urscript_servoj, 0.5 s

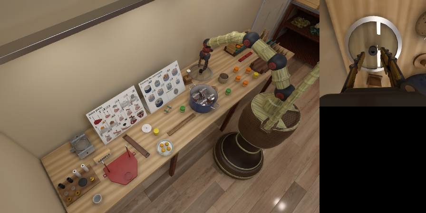R joints 5 42 26 62 0 50 -91, 756 -59 78, 1 0 -100, -100 7 -1, 53. Torso joints 246. Base. Camera 12 1230 1435, 41 -40 -82, -69 -72 0
servoj([0.0837, 0.7358, 0.4467, 1.0744, 0.0038, 0.8706, -1.5849])
rq_move(153)
set_torso([0.246])
set_base([0.000, 0.000, 0.0000])

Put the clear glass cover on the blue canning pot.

servoj([0.0810, 0.7486, 0.4509, 1.0701, 0.0035, 0.8581, -1.5818])
set_base([0.000, 0.000, 0.0002])
